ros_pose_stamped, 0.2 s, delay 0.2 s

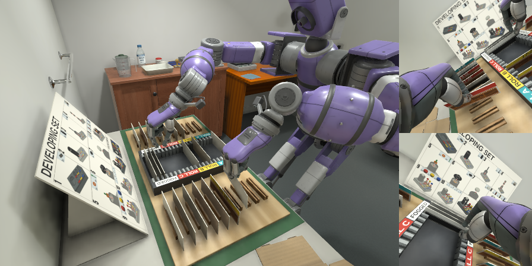R 684 -35 954, 9 0 -100, 99 -10 9, 2, tips 15 34 124, 16 60 126, 6 43 71, -10 40 65. L 560 208 969, 1 0 -100, -100 1 -1, 0, tips 15 -41 124, 17 -53 125, 6 -43 68, -10 -40 60. Base. Camera 824 536 1348, -38 -76 -52, -90 44 0
right_pose: {position: {x: 0.6841, y: -0.0350, z: 0.9543}, orientation: {x: 0.741, y: 0.670, z: 0.030, w: 0.031}}
right_gripper: {position: 0.0024}
right_thumb: {thumb_x: 0.0150, thumb_y: 0.0342, thumb_z: 0.1243}
right_index: {index_x: 0.0159, index_y: 0.0599, index_z: 0.1259}
right_middle: {middle_x: 0.0060, middle_y: 0.0432, middle_z: 0.0715}
right_ring: {ring_x: -0.0099, ring_y: 0.0403, ring_z: 0.0648}
left_pose: {position: {x: 0.5596, y: 0.2076, z: 0.9687}, orientation: {x: -0.705, y: 0.709, z: 0.000, w: 0.003}}
left_gripper: {position: 0.0000}
left_thumb: {thumb_x: 0.0148, thumb_y: -0.0409, thumb_z: 0.1240}
left_index: {index_x: 0.0171, index_y: -0.0526, index_z: 0.1255}
left_middle: {middle_x: 0.0061, middle_y: -0.0433, middle_z: 0.0680}
left_ring: {ring_x: -0.0099, ring_y: -0.0404, ring_z: 0.0596}
base: {forward: 0.0000, left: 0.0000, turn_left: 0.000}

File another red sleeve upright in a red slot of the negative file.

right_pose: {position: {x: 0.6266, y: -0.1156, z: 0.9539}, orientation: {x: 0.726, y: 0.687, z: 0.014, w: 0.014}}
right_gripper: {position: 0.0020}
right_thumb: {thumb_x: 0.0149, thumb_y: 0.0339, thumb_z: 0.1243}
right_index: {index_x: 0.0158, index_y: 0.0599, index_z: 0.1259}
right_middle: {middle_x: 0.0061, middle_y: 0.0433, middle_z: 0.0739}
right_ring: {ring_x: -0.0099, ring_y: 0.0404, ring_z: 0.0658}
left_pose: {position: {x: 0.5749, y: 0.1585, z: 0.9948}, orientation: {x: -0.716, y: 0.698, z: -0.014, w: 0.001}}
left_thumb: {thumb_x: 0.0160, thumb_y: -0.0520, thumb_z: 0.1201}
left_index: {index_x: 0.0185, index_y: -0.0417, index_z: 0.1213}
left_middle: {middle_x: 0.0061, middle_y: -0.0433, middle_z: 0.0641}
left_ring: {ring_x: -0.0099, ring_y: -0.0415, ring_z: 0.0568}
